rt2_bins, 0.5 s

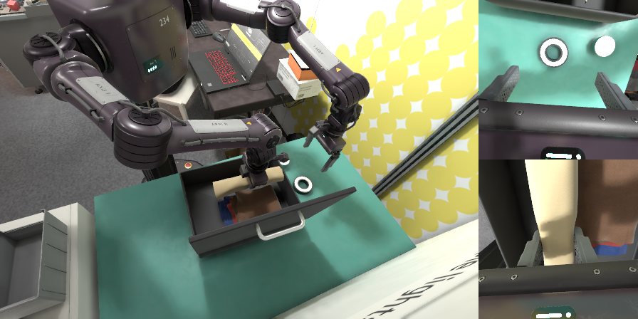R 488 -15 134, -12 9 -99, 78 -60 -15, 40. L 639 173 191, -5 -14 -99, -82 57 -4, 107. Base. Camera 655 -407 848, -28 50 -82, 83 56 6

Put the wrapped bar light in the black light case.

0 127 129 110 130 130 128 185 128 128 128 128 128 128 8 128 128 128
